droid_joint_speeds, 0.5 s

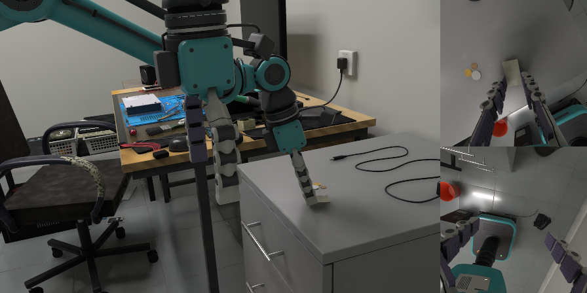R joints -6 26 124 0 90 6, 555 -127 926, 0 0 -100, 0 -100 0, 116. L joints -5 69 122 4 75 -16, 805 98 753, 26 -9 -96, -34 -94 0, 29. Torso joints 103. Camera 462 -525 1108, 24 91 -33, 95 -29 -9

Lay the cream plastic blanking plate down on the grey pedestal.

[0.00, 0.00, 0.00, 0.00, 0.00, 0.00, 0.00, 0.00, 0.03, 0.02, 0.00, 0.00, 0.00, 0.80, 0.000]
